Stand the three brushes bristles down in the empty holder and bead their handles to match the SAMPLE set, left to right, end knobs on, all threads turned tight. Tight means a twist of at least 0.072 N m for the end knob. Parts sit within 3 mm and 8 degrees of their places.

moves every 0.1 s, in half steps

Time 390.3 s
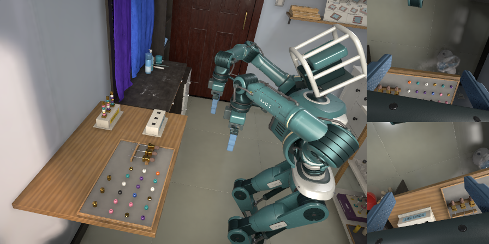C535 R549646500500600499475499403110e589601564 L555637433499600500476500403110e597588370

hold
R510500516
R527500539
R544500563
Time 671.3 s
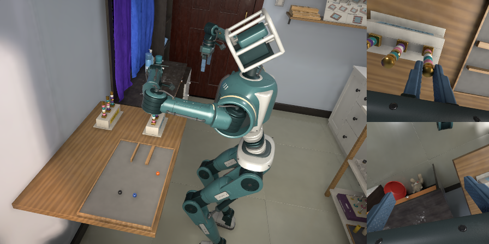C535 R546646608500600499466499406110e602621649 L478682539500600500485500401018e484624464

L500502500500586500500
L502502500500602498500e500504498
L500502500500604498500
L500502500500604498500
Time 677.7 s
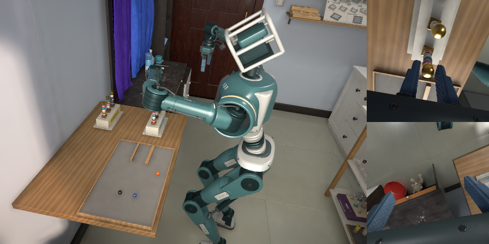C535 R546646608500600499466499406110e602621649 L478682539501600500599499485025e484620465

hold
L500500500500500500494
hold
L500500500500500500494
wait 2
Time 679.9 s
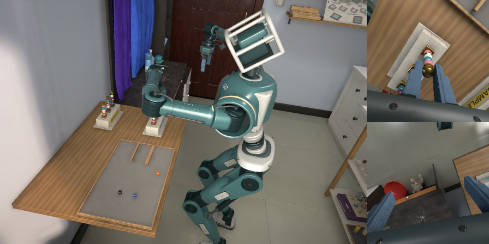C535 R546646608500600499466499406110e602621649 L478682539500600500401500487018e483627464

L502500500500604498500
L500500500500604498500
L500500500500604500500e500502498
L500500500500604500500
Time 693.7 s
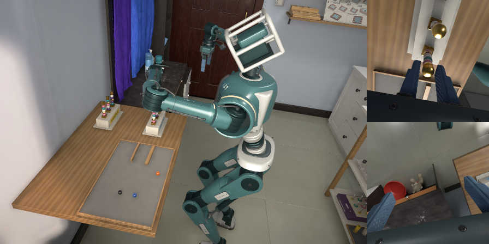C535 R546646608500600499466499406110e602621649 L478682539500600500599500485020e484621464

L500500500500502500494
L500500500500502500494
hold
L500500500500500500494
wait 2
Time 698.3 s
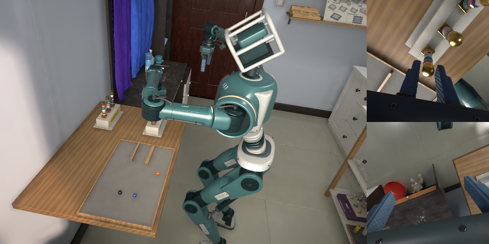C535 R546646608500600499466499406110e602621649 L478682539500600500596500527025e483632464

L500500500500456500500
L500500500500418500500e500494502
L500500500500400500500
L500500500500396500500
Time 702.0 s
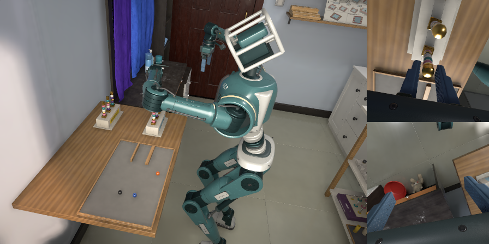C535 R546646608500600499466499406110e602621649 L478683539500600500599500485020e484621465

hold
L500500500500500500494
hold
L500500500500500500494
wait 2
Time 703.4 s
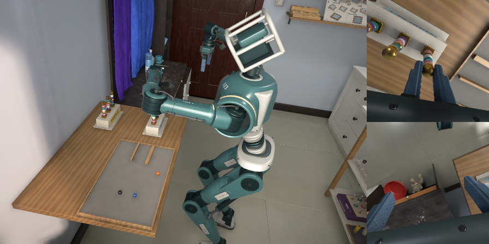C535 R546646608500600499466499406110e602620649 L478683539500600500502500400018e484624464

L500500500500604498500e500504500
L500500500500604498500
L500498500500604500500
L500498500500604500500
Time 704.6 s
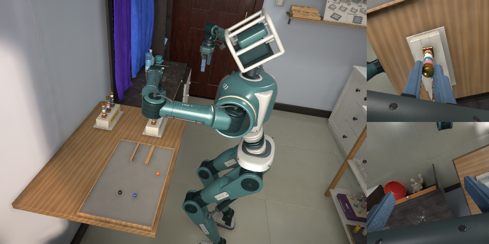C535 R546646608500600499466499406110e602621649 L478683539500600500428500569018e483629464

L500500500502606500500
L500500500500606500500
L500500500500606500500
L500500500500598500500e500502500
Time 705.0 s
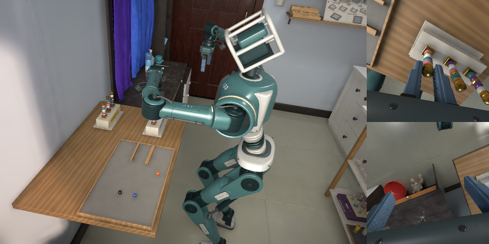C535 R546646608500600499466499406110e602621649 L478683539500600500498500600018e483630464

L500500500500560500500
L500500500500522500500
hold
hold
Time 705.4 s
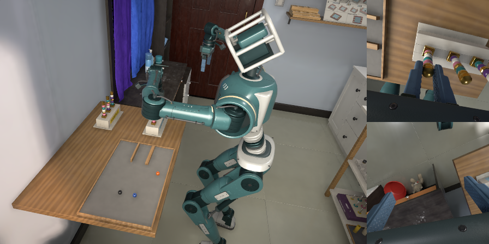C535 R546646608500600499466499406110e602621649 L478683539500600500515500599018e483630464

L500500500500500500512
hold
hold
hold
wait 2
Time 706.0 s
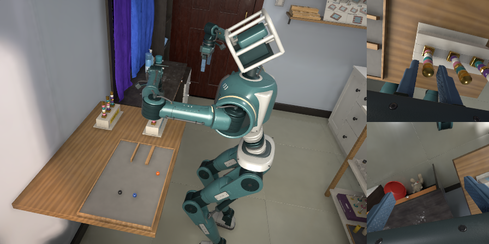C535 R546646608500600499466499406110e602621649 L478683539500600500516500599030e483630464

L500474500
L501450496500500500530
L509440473
L518446447
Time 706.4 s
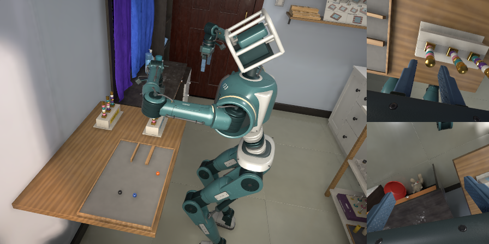C535 R546646608500600499466499406110e602621649 L479674537499600500516500599039e484626462

L525456424
L530468416e514484418
L531474413e519486413
L530476416500500498500
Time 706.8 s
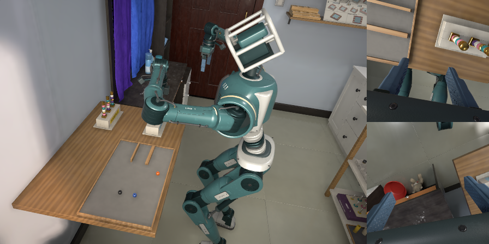C535 R546646608500600499466499406110e602621649 L485666519499600500516500599060e487623445

L525480426
L521482441
L517486458
L510492470
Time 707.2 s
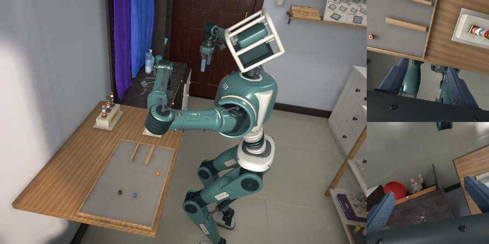C535 R546646608500600499466499406110e602621649 L490662506500600501515500599060e491623433

L504498485
hold
L500500500
hold
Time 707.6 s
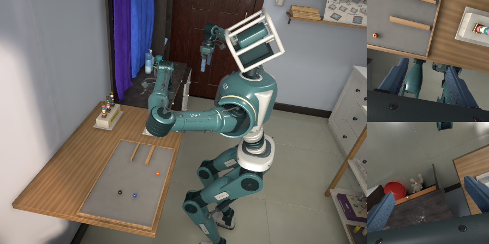C535 R546646608500600499466499406110e602621649 L491662504500600500515500599060e492623431

hold
hold
hold
hold
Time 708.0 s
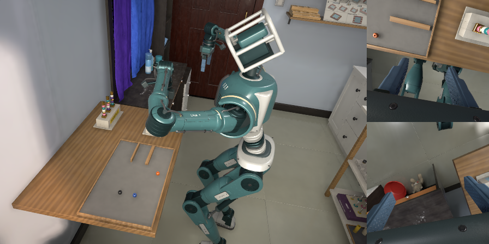C535 R546646608500600499466499406110e602621649 L491662504500600500515500599060e492623431

hold
hold
hold
hold
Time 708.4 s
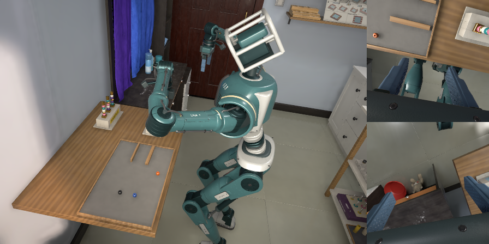C535 R546646608500600499466499406110e602621649 L491662504500600500515500599060e492623431

done
